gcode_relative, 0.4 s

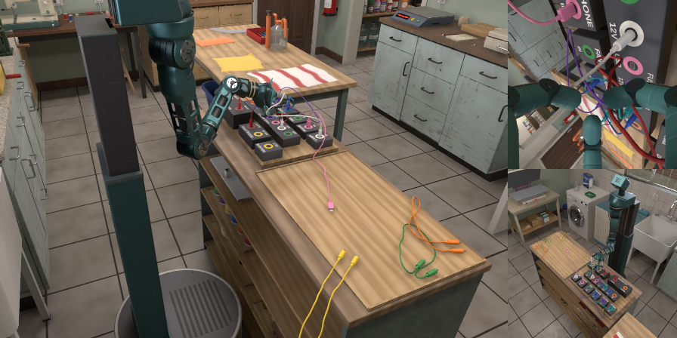R 517 198 1041, 71 32 -63, -64 67 -38, 24, tips 0 -21 136, 18 10 137, -18 10 137. Base. Camera -170 -1155 1717, 34 77 -54, 92 -39 1

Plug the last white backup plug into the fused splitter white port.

G91 G1 X2.3 Y32.5 Z8.4 A0.0 B0.0 C0.0 S24.8
